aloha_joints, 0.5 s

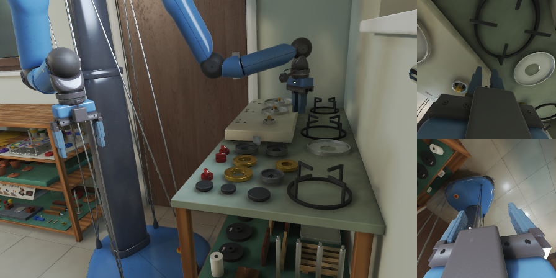R joints 2 -36 141 0 -105 -2, 215 -220 129, 0 0 -100, 0 -100 0, 94. L joints 41 18 86 0 -104 30, 428 518 104, 0 0 -100, 94 -33 0, 22. Torso joints 738. Base. Camera 1010 -464 384, -71 63 -32, 68 73 -7
[0.714, 0.308, 1.504, 0.000, -1.817, 0.520, 0.23, 0.032, -0.622, 2.455, 0.000, -1.833, -0.032, 1.00, 0.738, 0.000, 0.000, 0.000]

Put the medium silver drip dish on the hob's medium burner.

[0.538, 0.421, 1.228, 0.005, -1.649, 0.785, 0.23, 0.031, -0.623, 2.456, 0.000, -1.833, -0.031, 1.00, 0.738, 0.000, 0.000, 0.000]
